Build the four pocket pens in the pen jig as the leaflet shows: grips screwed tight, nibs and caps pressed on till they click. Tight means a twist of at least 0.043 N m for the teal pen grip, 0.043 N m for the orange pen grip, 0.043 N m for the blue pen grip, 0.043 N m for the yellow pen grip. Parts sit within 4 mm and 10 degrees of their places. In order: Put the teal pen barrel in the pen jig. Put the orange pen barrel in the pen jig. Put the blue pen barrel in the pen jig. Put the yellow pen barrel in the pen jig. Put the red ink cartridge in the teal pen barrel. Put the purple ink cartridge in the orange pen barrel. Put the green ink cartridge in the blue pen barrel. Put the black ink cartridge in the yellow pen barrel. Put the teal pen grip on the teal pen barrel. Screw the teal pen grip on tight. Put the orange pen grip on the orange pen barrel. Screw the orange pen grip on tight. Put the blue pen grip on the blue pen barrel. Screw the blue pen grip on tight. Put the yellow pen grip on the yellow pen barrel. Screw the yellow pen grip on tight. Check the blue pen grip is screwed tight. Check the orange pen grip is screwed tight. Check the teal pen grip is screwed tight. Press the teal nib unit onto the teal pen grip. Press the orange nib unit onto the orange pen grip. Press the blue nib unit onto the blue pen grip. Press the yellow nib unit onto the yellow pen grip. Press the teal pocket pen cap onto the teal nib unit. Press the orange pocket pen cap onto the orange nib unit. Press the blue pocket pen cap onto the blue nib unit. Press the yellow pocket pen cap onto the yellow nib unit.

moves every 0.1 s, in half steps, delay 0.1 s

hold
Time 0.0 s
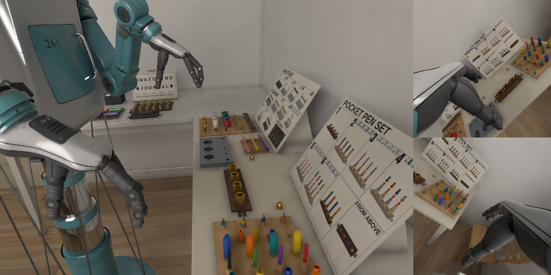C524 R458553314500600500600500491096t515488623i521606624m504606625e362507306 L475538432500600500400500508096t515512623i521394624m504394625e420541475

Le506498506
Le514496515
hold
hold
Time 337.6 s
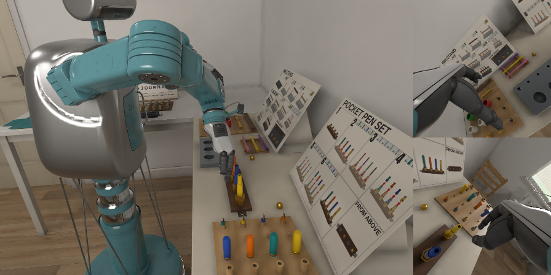C524 R504593397498600498521498402009t515530624i515564625m506544574e472511366 L494566532500600500400500497096t515512623i521394624m504394625e449562585

R494506471502464501500e465510452
R495506472502464501500e458524448
R495508472501464498500e452532443
R494508471501464498500e447530444
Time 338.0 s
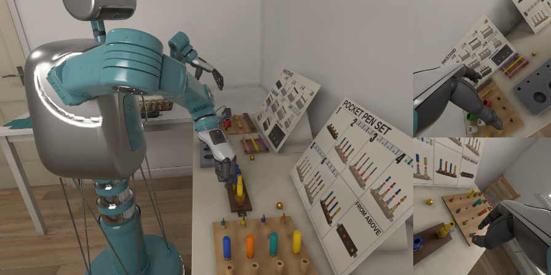C524 R503595391499600498547499412009t515529624i515564625m506544574e463515355 L494566532500600500400500497096t515512623i521394624m504394625e449563585

R494510471501464498500e442534448
R495512472501464498500e436534447
R495512472501464498500e435534456
R494514474501464498500e430532457
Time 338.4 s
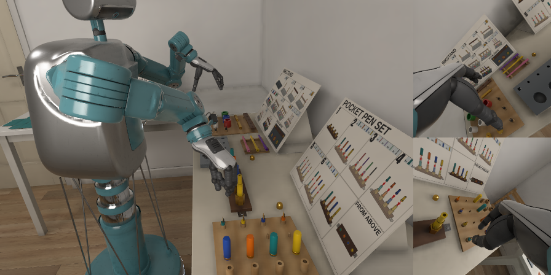C524 R501597384500600499569499428009t515529624i515564625m506544574e450522344 L494566532500600500400500497096t515512623i521394624m504394625e449562585

R495516476503464499500e429532464
R496520479503464499500e434528471
R498524483501466498500e445526480
R499526490500476500500e466518487
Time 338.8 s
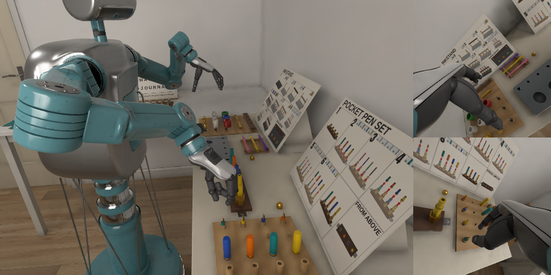C524 R501601380500600500586500449009t515529624i515564625m506544574e436529338 L494566532500600500400500497096t515512623i521394624m504394625e449562585

R498528496500488500500e487512495
R500518500e498506499
R500506500
hold
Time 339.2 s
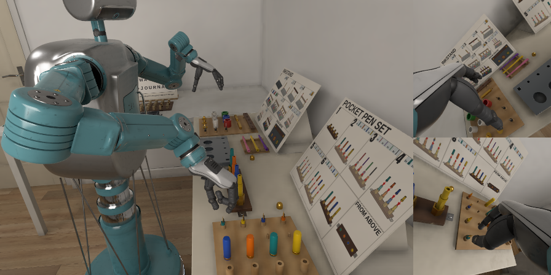C524 R501605379500600500589500454009t515529624i515564625m506544574e435530337 L494566532500600500400500497096t515512623i521394624m504394625e449562585

hold
R500514500
R500528500
R500536500
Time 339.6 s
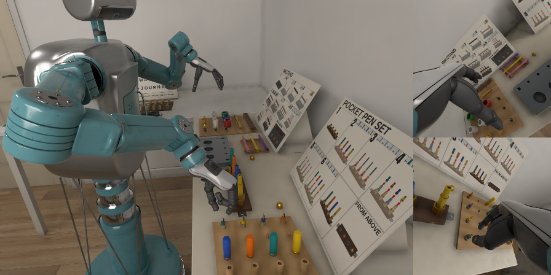C524 R501608379500600500589500454009t515529624i515564625m506544574e436531338 L494566532500600500400500497096t515512623i521394624m504394625e449562585

R500538500t500503500i500497500
R500536500t500505500i500495500
R499530502
R500516500t500504500i501495500
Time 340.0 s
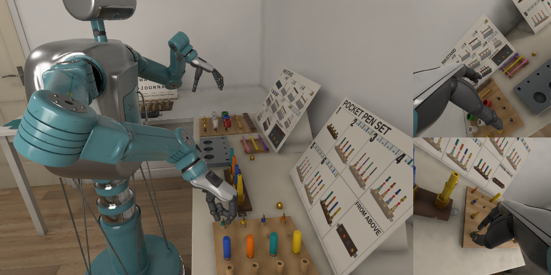C524 R500616380500600500589500454003t515533624i516560625m506544574e440533339 L494566532500600500400500497096t515512623i521394624m504394625e449562585

R500506500t500504500i501495500
Rt500504500i501495500
Rt500501499i500498499
Rt501505498i501494497m500500499
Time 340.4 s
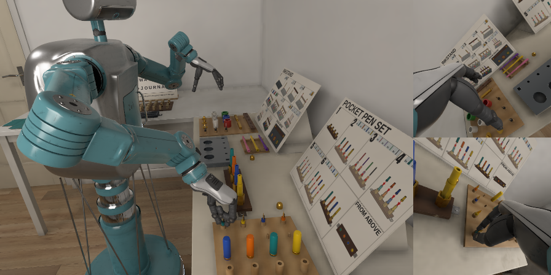C524 R501616380501600500589499454000t515535625i516557626m506544574e440533339 L494566532500600500400500497096t515512623i521394624m504394625e449562585

R500498500t501509497i501490496m500500497
R500482500t501511497
R502462504i502490497m500500497
R504444521m500500497
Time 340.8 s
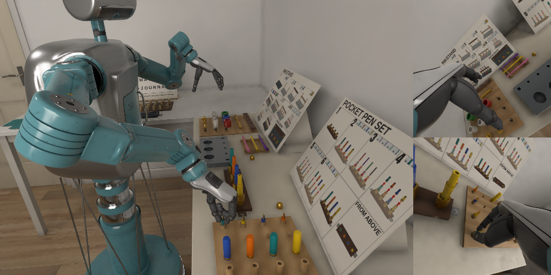C524 R501612380501600500589499454000t515536624i516556625m506544571e438532339 L494566532500600500400500497096t515512623i521394624m504394625e449562585

R507432541m500500497
R511432564m500500497
R515440582
R517450591m500500497
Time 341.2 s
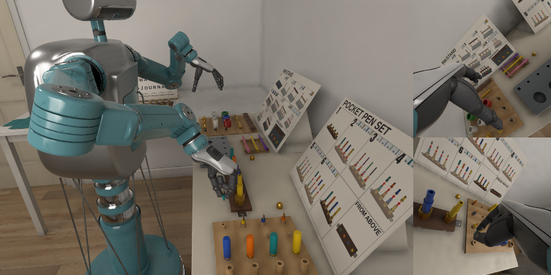C524 R503598393501600500589499454000t515536624i517556625m506544567e447529342 L494566532500600500400500497096t515512623i521394624m504394625e449562585

R517456595
R518460598t502510497m500500497
R518466601e586474575
R517472602e580476585
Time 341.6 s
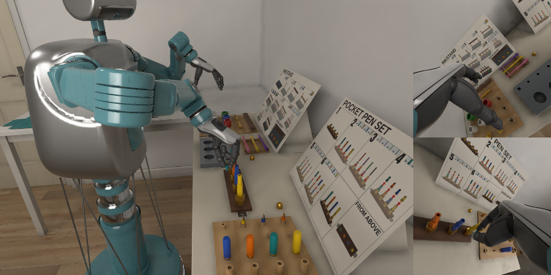C524 R507590414500600500589500454000t515536624i517556625m506544564e467524357 L494566532500600500400500497096t515512623i521394624m504394625e449562585

R517474602m500501498e572482592
R517482602
R518490598502500501500
R515502582
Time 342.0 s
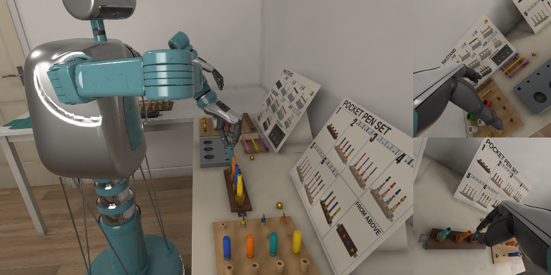C524 R511586436500600500588500453000t515536624i517556625m506545562e481522377 L494566532500600500400500497096t515512623i521394624m504394625e449562585

R511512562
R506522534
R503524511
R500516500
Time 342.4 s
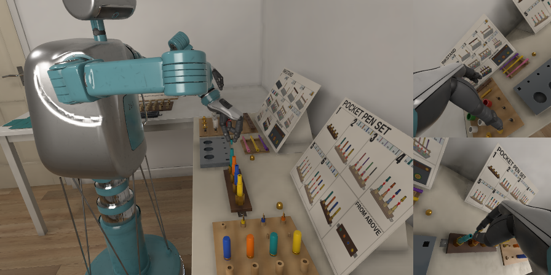C524 R513589445500600500589500453000t515536624i517556625m506545562e485524385 L494566532500600500400500497096t515512623i521394624m504394625e449562585

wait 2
R500500500
hold
R500504500
R500508500
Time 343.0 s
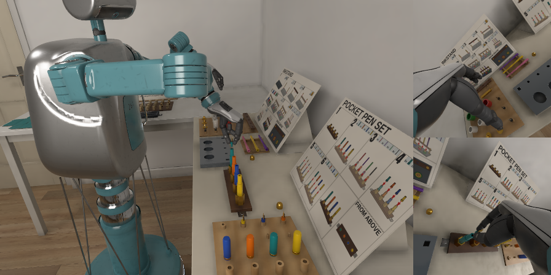C524 R513590445500600500589500454000t515536624i517556625m506545562e485525385 L494566532500600500400500497096t515512623i521394624m504394625e449562585

R500508500
R500504500
R500504500
R500504500
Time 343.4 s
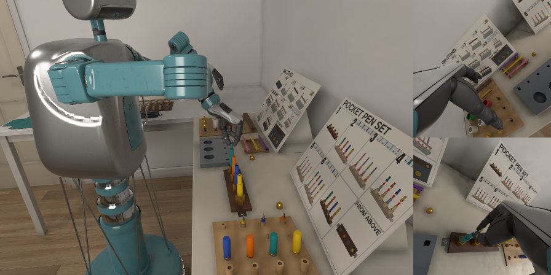C524 R512592444500600500589500454000t515536624i517556625m506545562e485526385 L494566532500600500400500497096t515512623i521394624m504394625e449562585

R500506500
R500506500
R500506500
R500506500
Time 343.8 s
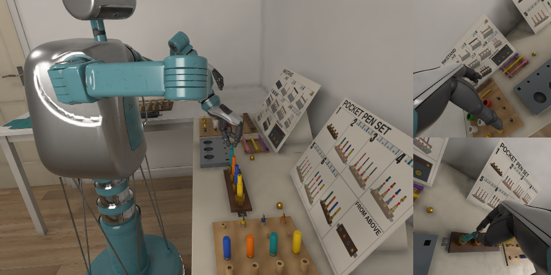C524 R512593444500600500589500454000t515536624i517556625m506545562e485526386 L494566532500600500400500497096t515512623i521394624m504394625e449562585

R500506500
R500506500
hold
R498504499
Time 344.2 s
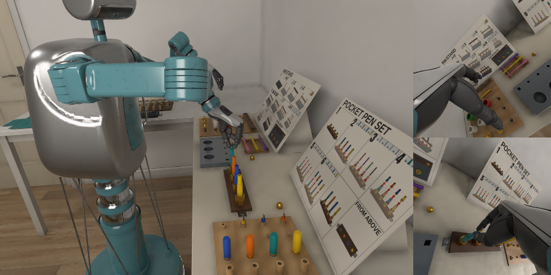C524 R513594445500600500589500454000t515536624i517556625m506545562e485527386 L494566532500600500400500497096t515512623i521394624m504394625e449562585

R498506499
R500506500
R500506500
R500508500
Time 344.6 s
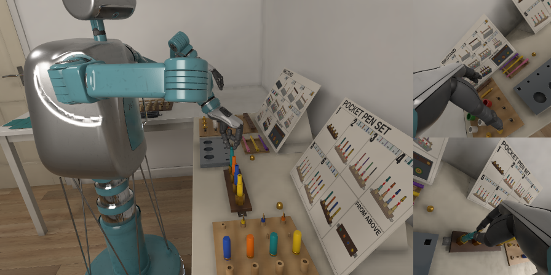C524 R512595444500600500589500453000t515536624i517556625m506545562e485527386 L494566532500600500400500497096t515512623i521394624m504394625e449562585

hold
R500500500
hold
Rt503510497
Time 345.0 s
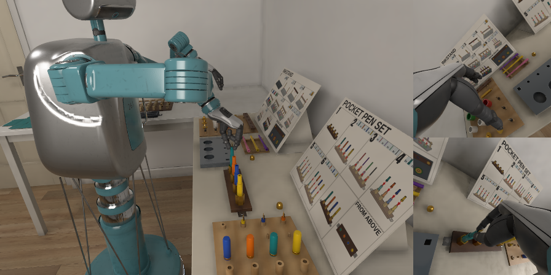C524 R512595445500600501589500454000t515536624i517556625m506545562e485527386 L494566532500600500400500497096t515512623i521394624m504394625e449562585

hold
hold
hold
Rt502508497i501492497
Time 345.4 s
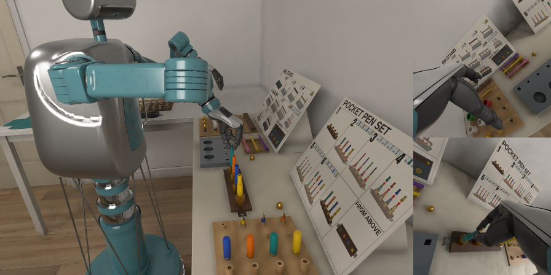C524 R512595444500600500589500454000t516536624i517556625m506545562e485527386 L494566532500600500400500497096t515512623i521394624m504394625e449562585

R500500500t501504499i500497499
Rt500499500i500501500
Rt500499500i500501500
Rt500498500i500502500
R500498500t500498500i500502500
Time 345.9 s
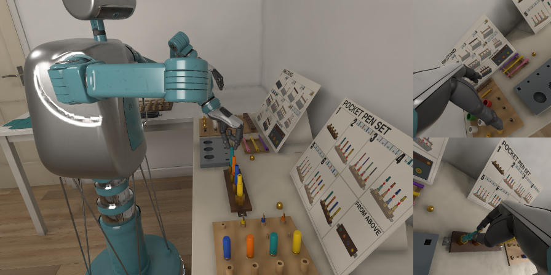C524 R512595444500600500589500454002t516534624i517558626m506545562e485527386 L494566532500600500400500497096t515512623i521394624m504394625e449562585

R500482500t500496500i499505500m500500501
R500466500t500496500i499506500m500500502
R501460498m500499507
R505460491m500499504
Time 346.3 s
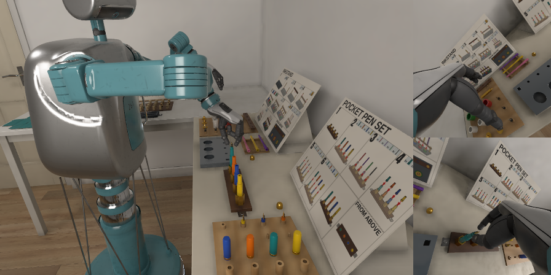C524 R512589444500600501589500454009t516530624i516564626m506545565e485524385 L494566532500600500400500497096t515512623i521394624m504394625e449562585

R513470469m500499507
R525482445
R532494424t499499500m500500505
R537502411
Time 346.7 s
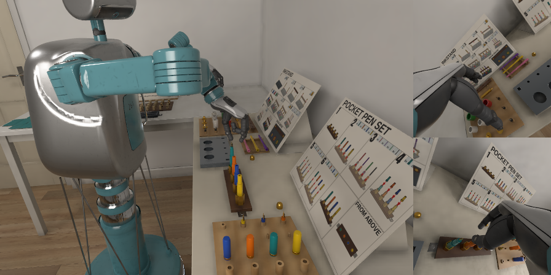C524 R517585433500600500589500454009t516530624i516565626m507544572e480521375 L494566532500600500400500497096t515512623i521394624m504394625e449562585

R542510407m500500502
R542516407498500499500
R540520406
R540522406
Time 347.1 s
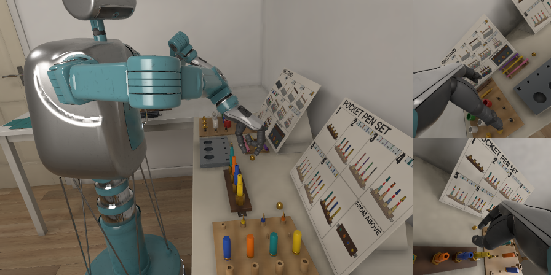C524 R526588413500600500589500454010t515529624i516565626m507543574e471523361 L494566532500600500400500497096t515512623i521394624m504394625e449562585

R540526406
R539530407
R538534409
R537536415e479510481
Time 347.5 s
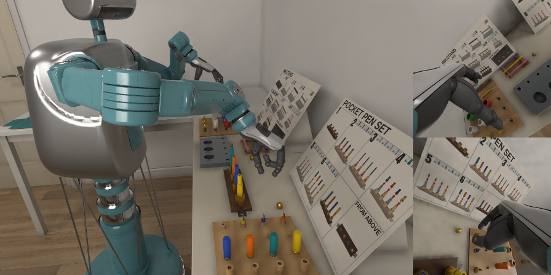C524 R534594393500600500589500454010t515529624i516565626m507543574e463527353 L494566532500600500400500497096t515512623i521394624m504394625e449562585

R530540432
R522540450
R513538473
R505532491
